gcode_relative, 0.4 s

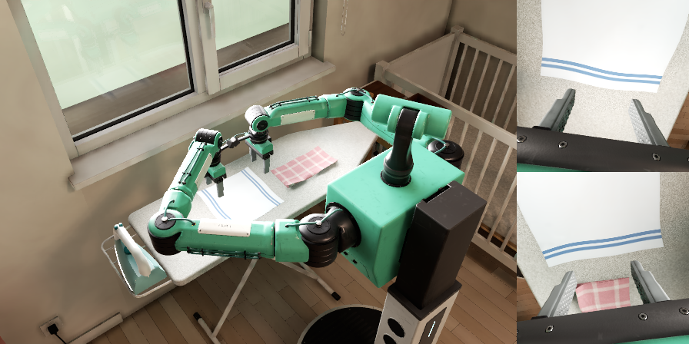R 584 76 173, 1 -1 -100, 100 -1 1, 70. L 583 273 172, -1 0 -100, -100 2 1, 70. Base. Camera -505 824 1356, 61 -41 -68, -59 -81 -3

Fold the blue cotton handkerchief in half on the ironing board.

T1 G91 G1 X-0.9 Y2.3 Z-63.3 A-0.1 B0.1 C-0.5 S70.3
T2 G91 G1 X1.2 Y-2.8 Z-62.6
